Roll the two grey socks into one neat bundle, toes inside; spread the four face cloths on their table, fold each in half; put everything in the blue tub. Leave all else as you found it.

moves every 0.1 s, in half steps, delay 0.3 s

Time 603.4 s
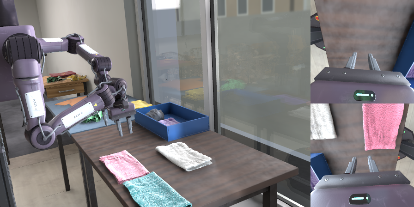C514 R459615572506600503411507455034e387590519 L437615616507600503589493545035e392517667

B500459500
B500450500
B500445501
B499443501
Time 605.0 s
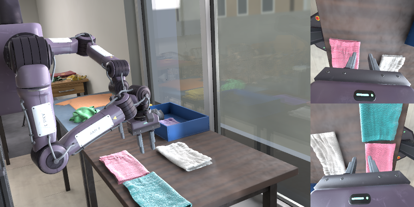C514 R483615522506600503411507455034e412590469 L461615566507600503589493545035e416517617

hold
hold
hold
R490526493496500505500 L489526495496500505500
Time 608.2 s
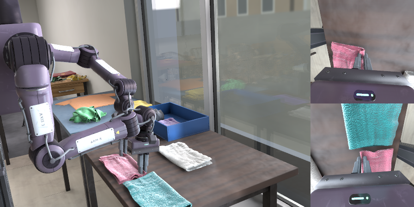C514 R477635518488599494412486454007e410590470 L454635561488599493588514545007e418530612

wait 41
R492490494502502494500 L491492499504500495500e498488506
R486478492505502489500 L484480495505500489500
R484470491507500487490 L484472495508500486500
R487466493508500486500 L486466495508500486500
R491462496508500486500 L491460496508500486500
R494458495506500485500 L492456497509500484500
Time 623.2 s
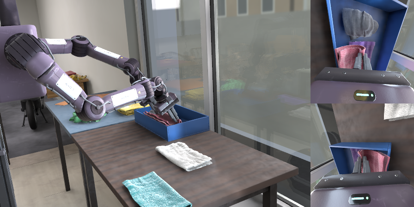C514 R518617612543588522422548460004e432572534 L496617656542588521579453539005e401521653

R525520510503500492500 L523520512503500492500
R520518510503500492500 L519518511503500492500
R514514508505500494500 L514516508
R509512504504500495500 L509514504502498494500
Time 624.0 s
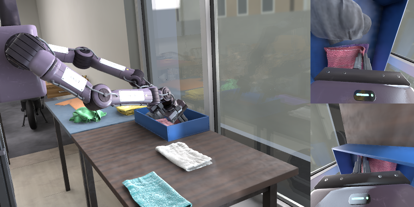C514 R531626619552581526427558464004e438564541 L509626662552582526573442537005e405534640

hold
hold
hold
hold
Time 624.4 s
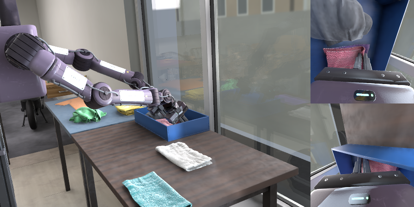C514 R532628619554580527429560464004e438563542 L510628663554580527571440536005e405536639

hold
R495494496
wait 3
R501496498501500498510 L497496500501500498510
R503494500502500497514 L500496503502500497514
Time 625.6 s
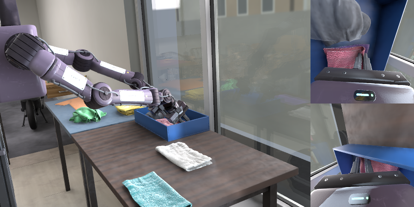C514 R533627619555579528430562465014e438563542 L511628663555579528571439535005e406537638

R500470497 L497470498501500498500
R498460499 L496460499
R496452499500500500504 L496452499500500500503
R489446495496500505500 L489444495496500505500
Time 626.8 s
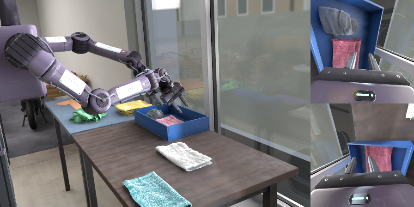C514 R527604616550583525426556463036e436568536 L505605661550583525574444537036e401515654

R457504467495500511500 L456504468496500512500
R457504464495500511500 L455502463493500513500
R457504461493500513500 L455504460493500513500
R455504460493500513500 L455506460495500511500e502494497
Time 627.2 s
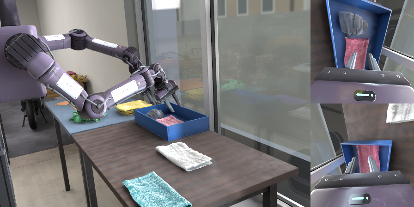C514 R518601611542588521421547460036e432572535 L496602655542588521579453540036e399512657

R456508458493500513500 L456506458495500511500
R457508457495500511500 L457506457493500513500
R456508455495500511500 L456508455493500513500
R457510457493500513500 L457510454495500511500
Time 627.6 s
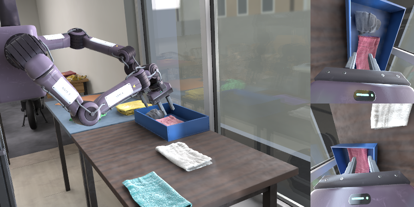C514 R508602603534593517417538458036e426577533 L486603647534593517583462541036e397510658

R457510457493500513500 L459510455495500511500
R459510458493500513500 L459510458493500513500
R462512460493500513500 L461510459493500513500
R464512464495500511500 L463512463495500514500
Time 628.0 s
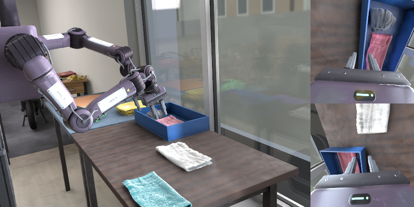C514 R499605594526596513415529457036e419582530 L477605638525596513586472543036e397510658

R463514466495500511500 L465514467496500512500
R466518468495500511500 L467516466496500509500
R468520472496500509500 L468520469494500508500
R470526473494500508500 L470526473494500508500e506512492
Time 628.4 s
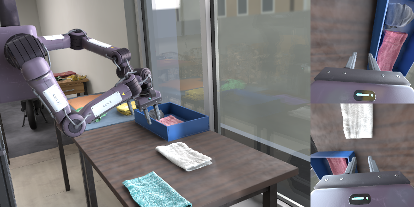C514 R490607585516598509412519456036e412584529 L469607628516598508588482544036e398512657

R473526476495500506500 L472528477497500508500
R483518485 L482516484
L492504494499500502500
hold
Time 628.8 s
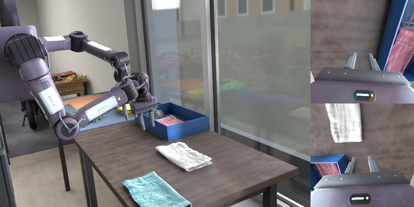C514 R483613577508600504411509455036e407586527 L461613621508600504589491545036e399515656

R497498500499500502500 L499500502
R498498499
hold
hold
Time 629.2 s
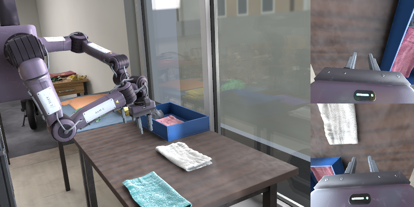C514 R481615575507600503411508455036e405587526 L459615619506600503589493545036e400516656

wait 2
R499500502 L496496499
hold
L498498499
hold
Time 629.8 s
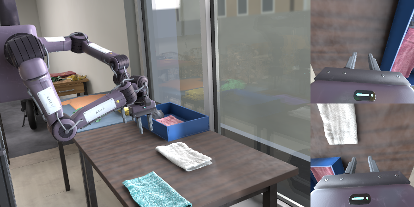C514 R481615575506600503411507455036e405586526 L459615619506600503589493545036e400516656

hold
B500497500
B500489500
B500478501
B500467501
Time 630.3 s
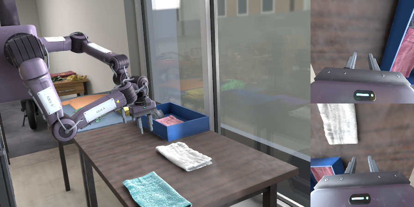C514 R481615576506600503411507455036e405586526 L459615619506600503589493545036e400516656

B500457501
B499450500
B499445501
B500442501
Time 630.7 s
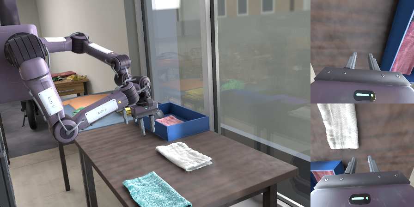C514 R483615571506600502411507455036e409586518 L461615614506600503589493545036e403516648

B500442501
B500444501
B500447501
B500453501
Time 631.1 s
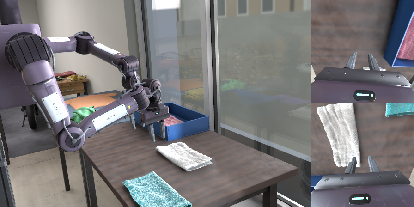C514 R494615550506600503411507454036e420586497 L472615593506600503589493545036e414516627

B499462501
B499471500
B500482500
B500493500
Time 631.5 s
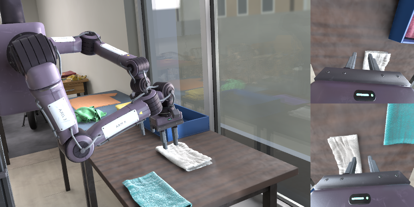C514 R507615526506600503411507454036e431586476 L484615569506600503589493545036e424516606

hold
hold
hold
hold
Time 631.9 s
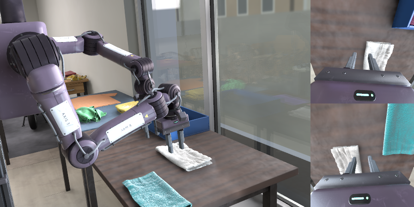C514 R510615518506600503411507454036e435586468 L488615561506600503589493545036e428516598

hold
hold
hold
hold
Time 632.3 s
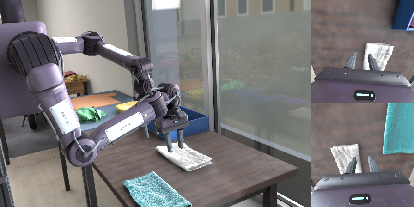C514 R510615519506600503411507454036e435586468 L488615562506600503589493546036e428516598

R514526508501500498500 L511526508501500498500
R531552515502500497500 L527552514502500497500
R534558515502500497500 L531558515502498497500
R528550513501498496500 L528550513502498494500
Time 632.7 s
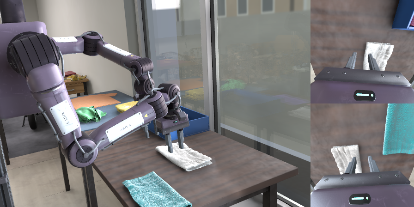C514 R510615518506600503411507454036e435586468 L488615562506600503589493545036e428516598

R517540510502498494500 L516542509
R508532506504500495500 L508532506501500496500
R502526501502500497500 L502526501502498494500
R500522500502500497500 L499524502
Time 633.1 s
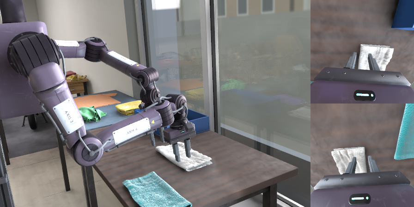C514 R517627522508600504412509454036e440585467 L494627565508600505588490546036e431523593

R498518499502500497500 L497518500502500497500
R498512499502500497492 L498510499502500497492
R500506500 L500504500
R503502502500498500490 L503500502500500500484
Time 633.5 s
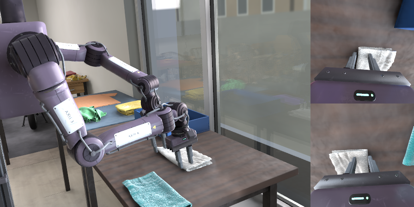C514 R519634523511599506412512454036e440586465 L496634566511599506587487547036e431527592

R506502505 L506500505
R509500504500500500490 L509500504500500500490
R509498504500500500490 L509500504
R505500504500500500496 L505500504
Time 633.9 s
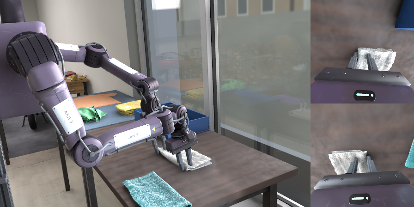C514 R519635523512599507413514453026e440586465 L496635566513599507587485547022e431528591

R503500502 L500500503
hold
hold
R498500499500500500493 L499500502500500500493
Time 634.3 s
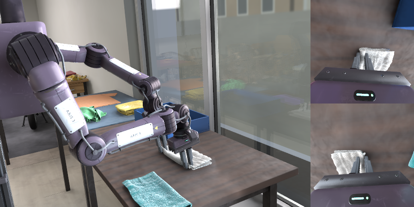C514 R521635524512599507413514453013e442585466 L498635567513599507587486547013e432528590

R498500499500500500493 L499500502500500500493
L499500502500500500493
hold
L497500500500500500495
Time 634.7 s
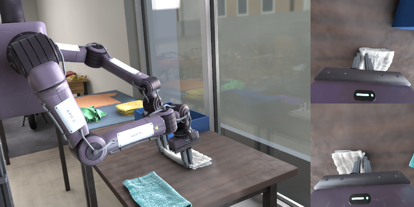C514 R521635524512599507413514453010e442585466 L498635567513599507587486546013e432528590

L497502500500500500495
hold
hold
R503492502500502497500 L504492505501500498500
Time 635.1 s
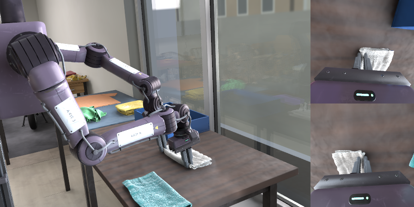C514 R521635524513599507413515453009e442585466 L498635567513599507587486546007e432528590

R509480504501502496500 L509480509502500497500
R511472505502500497500 L509472509504500495500
R508466506504500495500 L508466506504500495500e499476504
R505458504503502492500 L506458505502500494500e500470507
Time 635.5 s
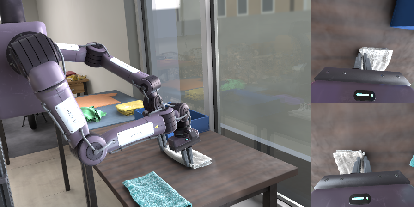C514 R522633525514599507413516454008e443585466 L499633567514599507587484546005e432528590

R502454501502502494500 L502454504502500494500
R502450501504500495500 L500450503505500494500
R503446502505500494500 L503448502505502494500
R503450502503502492500 L502452501504502495500
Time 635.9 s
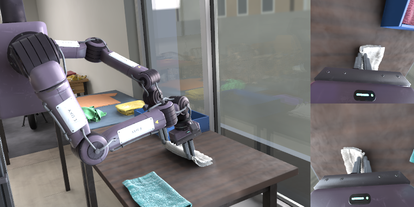C514 R524626526518598509413520455008e443585466 L501626569518598509587480546005e431522592

R502456501502502494500 L499456502504500495500
R497462500502500497500 L496462502502500494500
R490466503502500497500 L492466504
R483468507 L484468508501500498500
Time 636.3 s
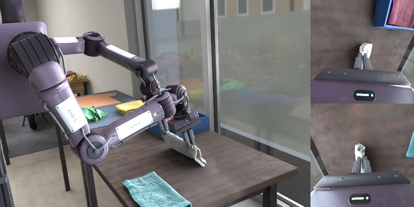C514 R525616526522597511414524456008e443585467 L502616569522597511586476544005e430516596

R477470511501500496500 L477470511501500498500
R471472513 L473472513502500497500
R465474514502500497500 L467474515
R460476518 L463476517501500498500
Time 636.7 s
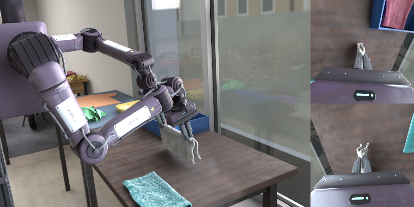C514 R523608527524596512414527456008e442584468 L500608570525596512585472544005e427512599

R456480520501502498500 L459478519501502498500e469484529
R451482519501502498500 L453484520501502498500e466484530
R451486519502500497500 L456486520502500497500e464486529
R469492512 L472492512
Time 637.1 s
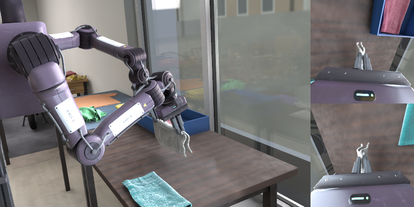C514 R515602531526596513415530457008e440585467 L493602574526596513585470543005e421509606

L490496503500500500500
L500500497
hold
hold
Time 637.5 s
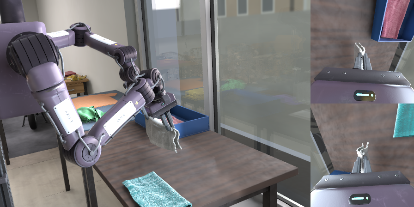C514 R507600535528595514415531457008e438586466 L485600578528595514585469543005e414505611

hold
hold
hold
hold
